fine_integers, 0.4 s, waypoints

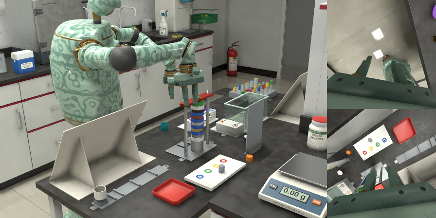R 472 -335 288, 8 -12 -99, -85 -52 0, 31. L 393 404 73, 1 0 -100, 15 -99 0, 55. Base. Camera 399 -1765 794, -2 94 -35, 100 1 -3
47187,-33489,28773,26812,-14987,1915,3068,39268,40360,7345,31305,2369,107,5494,0,0,0

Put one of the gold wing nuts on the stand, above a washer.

43134,-42016,24114,26145,-15584,2173,3068,39276,40378,7331,31312,2370,105,5494,0,-1,-1
